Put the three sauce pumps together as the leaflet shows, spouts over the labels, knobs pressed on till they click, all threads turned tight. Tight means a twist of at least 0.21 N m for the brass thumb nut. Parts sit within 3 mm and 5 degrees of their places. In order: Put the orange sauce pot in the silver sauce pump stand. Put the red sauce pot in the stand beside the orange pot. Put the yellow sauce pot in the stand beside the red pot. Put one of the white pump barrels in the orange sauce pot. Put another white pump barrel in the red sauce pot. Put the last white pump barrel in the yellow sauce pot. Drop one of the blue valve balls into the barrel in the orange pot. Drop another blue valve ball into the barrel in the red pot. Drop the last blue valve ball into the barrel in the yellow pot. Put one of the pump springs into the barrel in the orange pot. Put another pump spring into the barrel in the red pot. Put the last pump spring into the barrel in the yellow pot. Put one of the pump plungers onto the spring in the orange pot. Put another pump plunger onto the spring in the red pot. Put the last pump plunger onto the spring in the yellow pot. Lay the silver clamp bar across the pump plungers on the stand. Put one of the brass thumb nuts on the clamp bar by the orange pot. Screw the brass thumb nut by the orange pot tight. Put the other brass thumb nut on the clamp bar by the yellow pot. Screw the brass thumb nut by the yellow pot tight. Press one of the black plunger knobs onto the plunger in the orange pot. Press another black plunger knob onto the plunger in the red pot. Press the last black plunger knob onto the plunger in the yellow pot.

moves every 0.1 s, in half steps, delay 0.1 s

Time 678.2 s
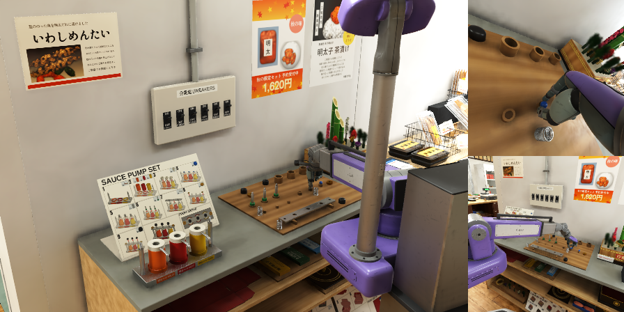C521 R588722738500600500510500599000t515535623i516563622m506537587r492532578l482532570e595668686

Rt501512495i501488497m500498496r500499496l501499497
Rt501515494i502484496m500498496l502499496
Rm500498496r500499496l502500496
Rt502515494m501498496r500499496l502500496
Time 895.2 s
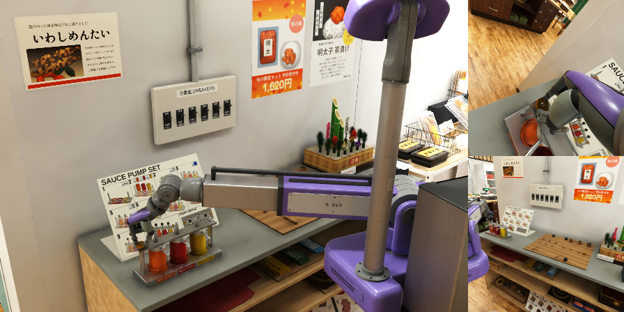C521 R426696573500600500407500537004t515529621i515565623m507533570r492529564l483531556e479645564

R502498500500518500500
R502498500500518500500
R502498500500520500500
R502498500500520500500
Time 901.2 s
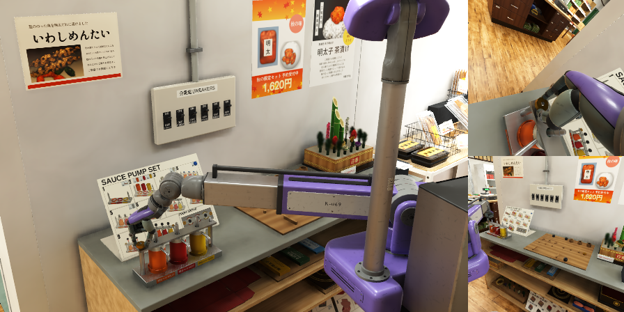C521 R427696573500600500403500526004t514530621i519566623m507532572r492528567l484531557e480645568

R502498498500554500500
R504498500502554500500t509528487m500501498r500500497
R504498500502556498500
R504496500500556498500
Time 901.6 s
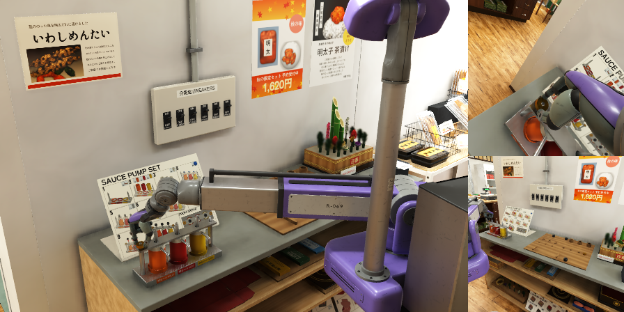C521 R427696573500600500419500558004t514530621i519566623m507533570r492528565l483531556e478645560

R502496500500550498500
R502498500500494500500t511528487
hold
Rt513529487i501470489
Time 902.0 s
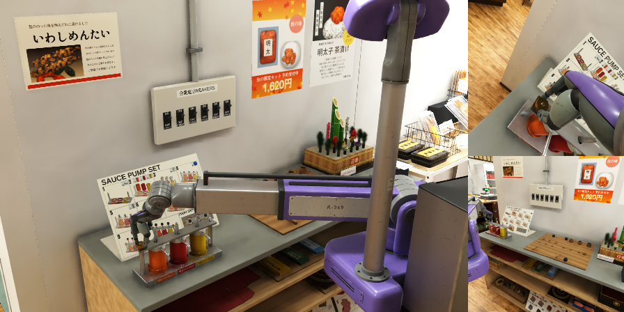C521 R427696573500600499428500569004t514529621i519566623m507533570r492528565l483531556e474645555

hold
hold
R502498500500496500500t509524491i501474492
R502498500500488500500t504509497i500490498r500500499l500500501
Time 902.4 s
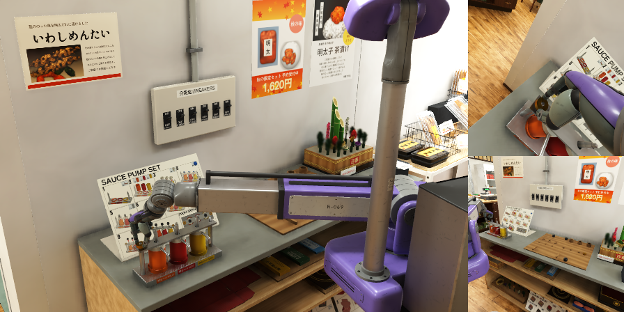C521 R427696573500600500425500567005t515529622i518566623m507533570r492528565l483531556e475645557

R502498500500468500500t500499500i501500500r500500499l501500500
R502498502500448500500i502500500r499500500l501500500
R502498500500418500500t500499500i502500500r499500500l501500500
R500498500500396500500i501500500r500500499l500500501
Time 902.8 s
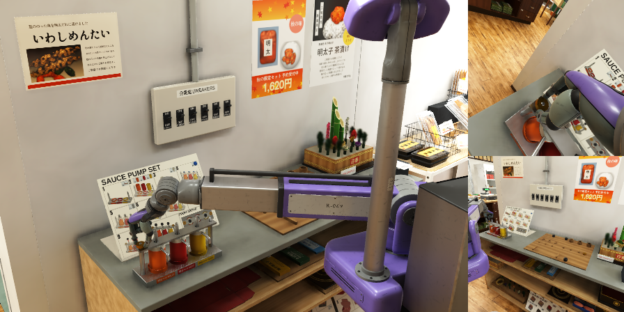C521 R427696573501600500411501545008t515527622i517568623m507533570r492528565l484531556e478645561

R500496500498382502500t500498500i502502500r500500499
R500496502498384502500t499494500i500503500m500500504r500500503l500500502
R500496502498424504500i499505500m500502509l499500508
R500496500498466502500t500497500i497503500r500502506l499500507
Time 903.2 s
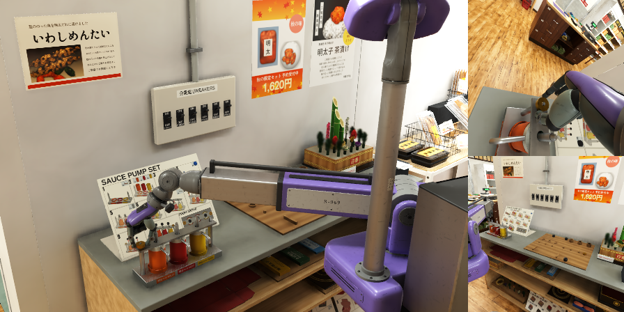C521 R426696573501600501404501472013t515524622i518571623m507533572r492528567l483531557e478645577

Ri497500500m500503509r500502506l499501510
Rt500501500m500502507r500501505
Rt500501500m500501506r500501504l500502504
Rt500504500i500495499m499501505r500501504l500502504
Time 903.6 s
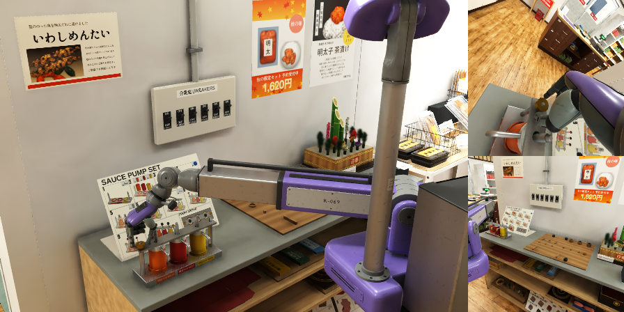C521 R426695573500600500406500465016t515522622i515573623m507535582r492530574l482531566e476645581

Rt500505500i500492499
R502500500
Rt500504500i500500501
Rt500499500i500503500
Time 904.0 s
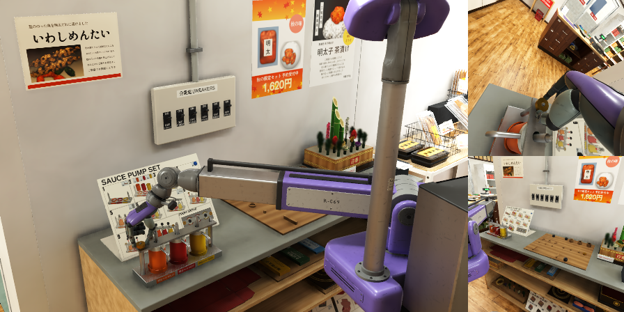C521 R426696573500600500406500465010t515527622i515567623m506536587r492531578l482533570e476645581

Rt501514495i502487497m500499498r500500498l501499499
Rt504529488i505471491m501498496r500499496l501499497
Rt505538481i507461483m501498496l502499496
R502496500m501498496r500499496l502499496
Ri503461482m500498496r500499496l502500496
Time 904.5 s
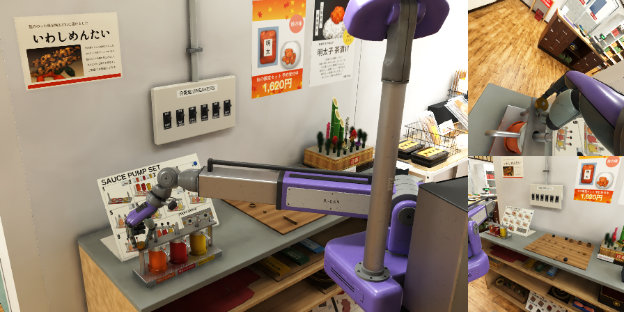C521 R426696574500600500406500466005t516529621i520566623m507535583r492530575l482532567e476646581

Rt505537481m500498496r500499496l501499496
Rt505537480i506462483m500499496r500499496l501499496
R502496500500506500500m500499496r500499496l500499496
R502496500500516500500m500499496r500499496
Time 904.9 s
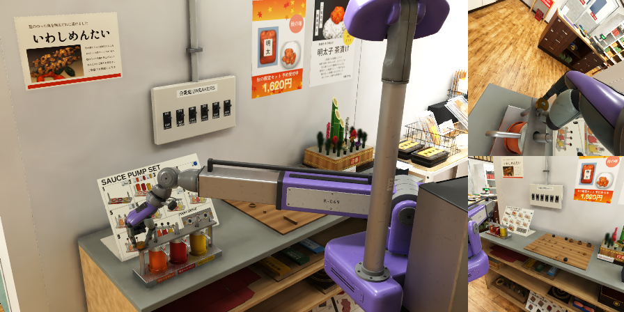C521 R426696573500600500406500465004t515529621i516565622m507533579r492529572l484531562e476646581

R502496500500522502500i506462483m500499496r500499496l500500498
R502496500500522502500t506537480m500499496r500499496l500501498
R502496500500522500500
R500496502500520500500t509537480m500500497r500500497l500501498
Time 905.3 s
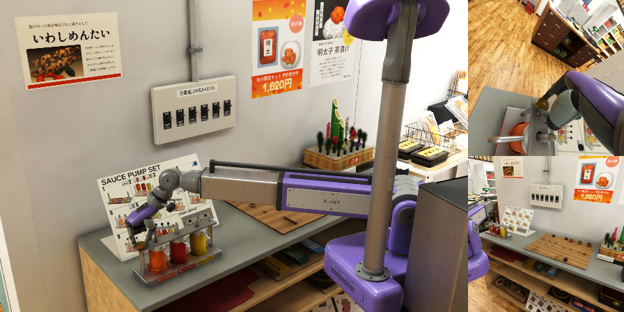C521 R426696573500600500403500477003t513530621i517565623m507532574r492528567l483530559e478646578

R502496502500520500500
R502496502500520502500
R502496502500520500500t511537480m500501498r500501498
R502496502500518500500
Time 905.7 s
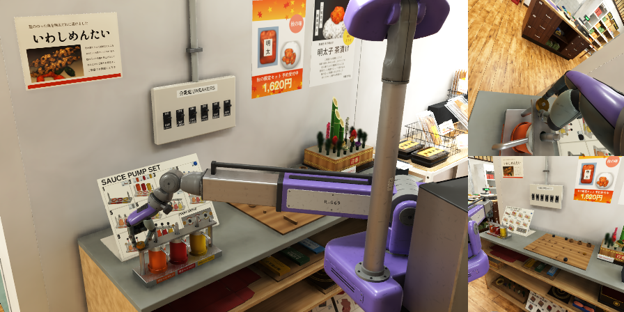C521 R426696573500600499400500490003t511530621i517565623m507532571r492528565l483531556e479646575

R502496502502516500500
R502496502502514500500
R502496504500510500500t515537479l501500501
R502496504500508500500
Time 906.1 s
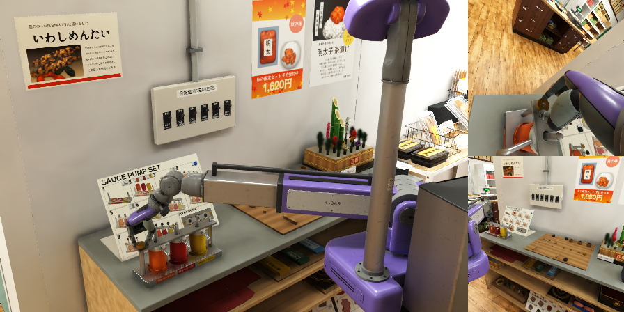C521 R426696573500600500400500501003t509530621i518565623m507533570r492529564l483531556e479646573

R502496504500508500500
R502496504502508500500
R502496504500508500500t517537479i505463483
R502496502500508500500
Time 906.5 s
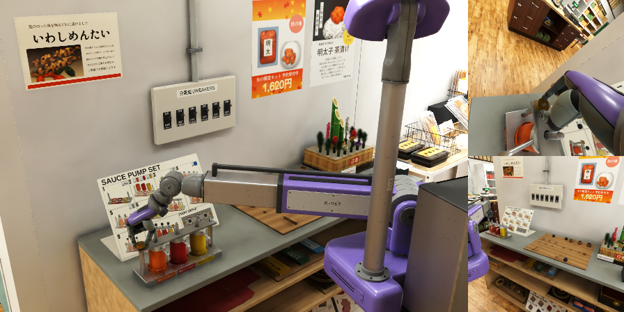C521 R426696573500600499400500505003t509530621i518565623m507533570r492529564l483531556e480646572

R502496502500508500500
R502498500500498500500
Rt518538478i506463484
hold
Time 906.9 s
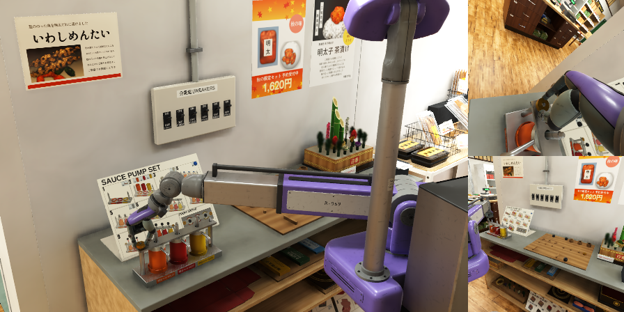C521 R426696573500600499400500508003t510530621i517565623m507533570r492529564l483531556e480646571

R502498502500502500500
hold
Rt514530486i504472490
Rt505511497i501490498
R502500500t499500500i500501500r500500499l500500499
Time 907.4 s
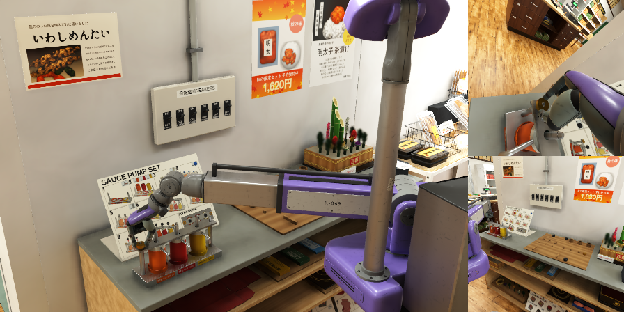C521 R426696573500600499400500506004t512530621i516566623m507533570r492529564l483531556e480646572

Rt500499500r500500499l501500500
R502498500i499501500r499500500l500500501
R502492500t501499500r500500501l500500501
R502486500t501498500i500502500
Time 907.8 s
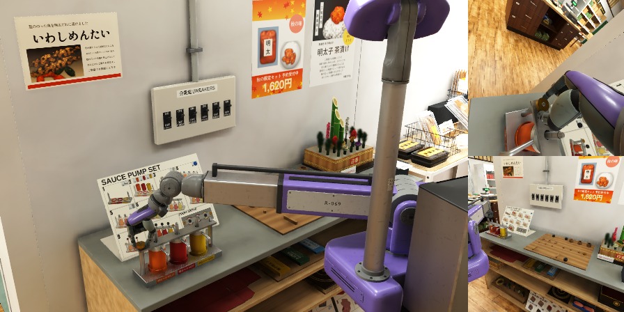C521 R426696573500600499400500507007t510528621i516568623m507533570r492529564l483531556e480646572

R502472500t502493499i499507500m500500504r500500503l500500502
R502464500t503490500i499512500m500501505r499501507l500499506
R502472500t503493500i499509500m500502511r499501505l500500510
Rt502497501i499503500m500501506l500500505
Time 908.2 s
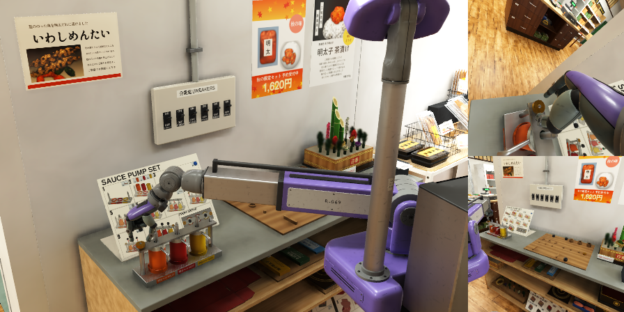C521 R426691573500600499400500507019t513520621i515577623m507533574r492529569l483531560e480642572

Ri500499500m500500508r500501503l500501507
Ri500497500m499501506r500501503l500501506
Rt501501500r500501503
R506486502i500498500r500501503l500501502
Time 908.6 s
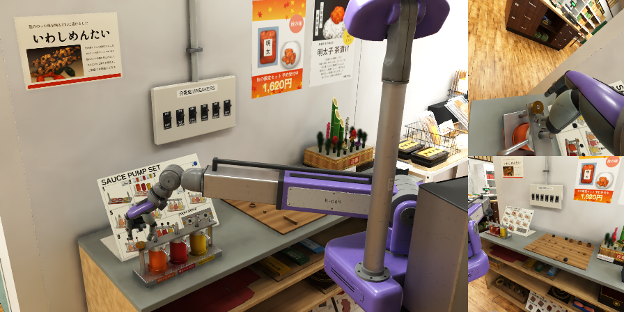C521 R426690573500600499400500507022t514519622i515578623m507534582r492530574l482531567e480641572

R512466509500502500500m500501502r500500502l500501502
R527448524500506500500m500501502l500501502
R548442543500510500500m500502502
R566446562500514500500
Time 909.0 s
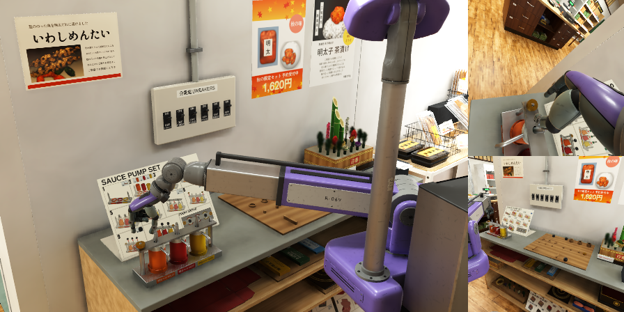C521 R428685575500600499400500509021t515519622i515576623m506535585r492531578l482532570e482636573

R578458575500518500500m500501501
R584470579500518500500
R587480581500518500500
R589486583500518498500
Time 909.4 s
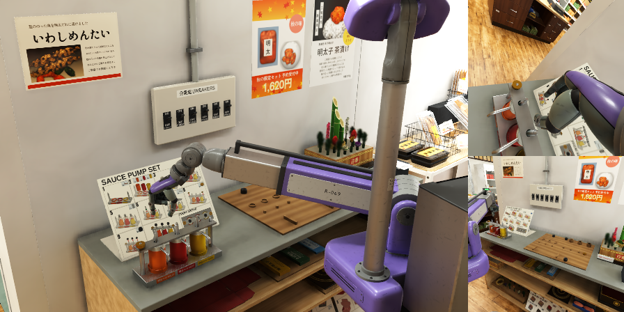C521 R444676590499600499402500521021t515520622i515576623m506536587r492531578l482532570e495630581

R589490583502520498500
R589494583502520498500
R589498583500520500500
R587500583500520500500
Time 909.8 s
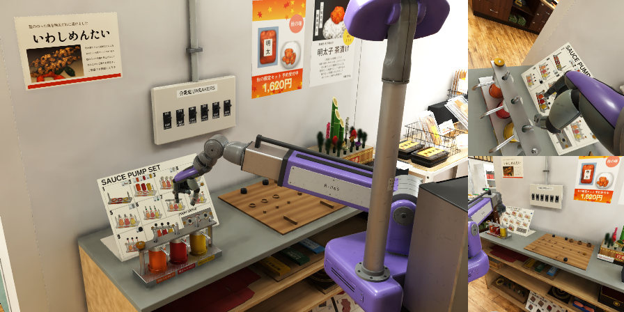C521 R462674606499600499406500533021t515520622i515576623m506536587r492531578l482532570e511628591

R589504583500520498500
R589506583502518498500
R589508583502518498500
R587510583502520498500
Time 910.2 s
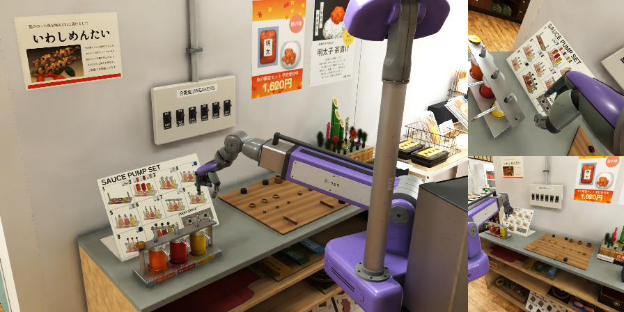C521 R477675621499600499410500544021t515520622i515576623m506536587r492531578l482532570e526629601

R589512583500520498500
R587514581500520500500
R587514581500520500500
R587514581502520498500
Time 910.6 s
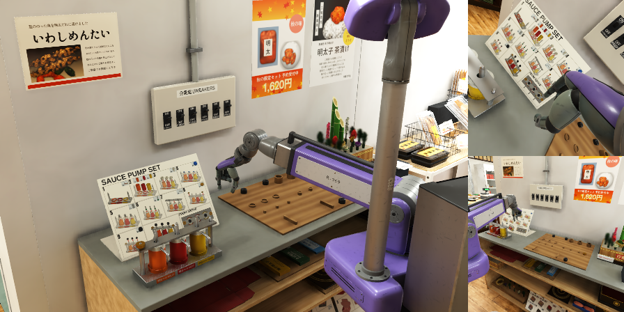C521 R496678639499600499418500557021t515520622i515576623m506536587r492531578l482532570e540632611

R587514583502518498500
R589514583502518498500
R587512581500520498500
R589510581502520498500
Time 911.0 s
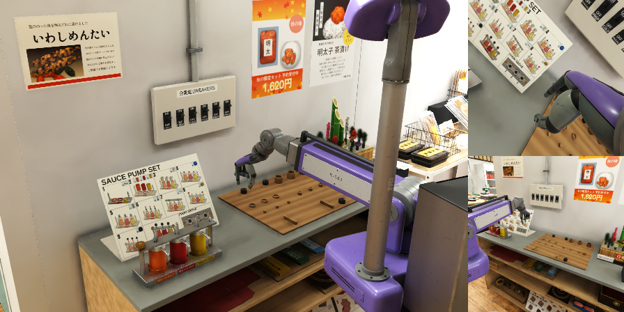C521 R513681655499600499425500567021t515520622i515576623m506536587r492531578l482532570e552634621

R587508581502520500500
R587508581502520500500
R589506583500520498500
R589502583500518498500
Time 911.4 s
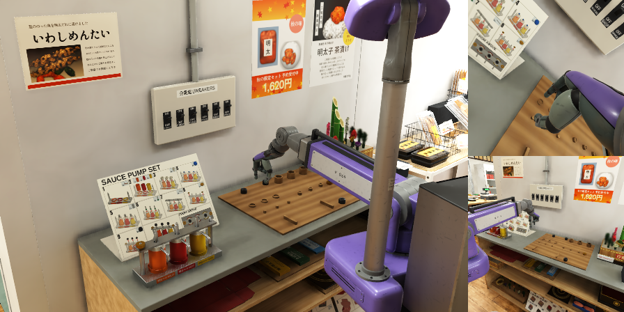C521 R530683671499600499435500576021t515520622i515576623m506536587r492531578l482532570e564636631

R589500583502518498500
R587498581502520500500
R587496581502520500500
R587496581500518498500
